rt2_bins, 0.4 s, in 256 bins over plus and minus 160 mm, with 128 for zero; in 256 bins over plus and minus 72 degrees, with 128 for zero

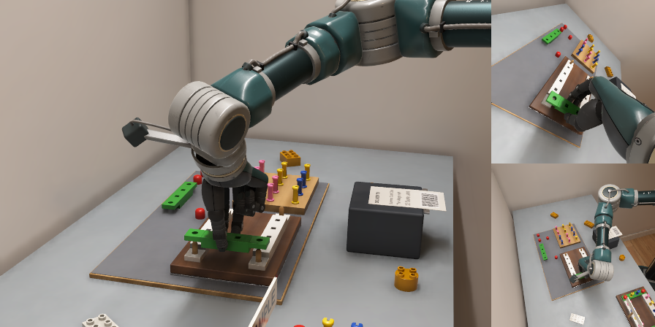R 352 -550 66, 0 1 -100, -81 -59 0, 18, tips 15 29 124, 24 62 125, 6 62 125, -10 42 56, -22 42 51. Base. Camera 829 74 443, -60 -73 -33, -77 64 0

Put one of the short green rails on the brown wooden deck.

0 128 127 125 127 128 126 246 128 128 128 128 128 128 128 128 128 128 128 128 128 128 128 128 128 128
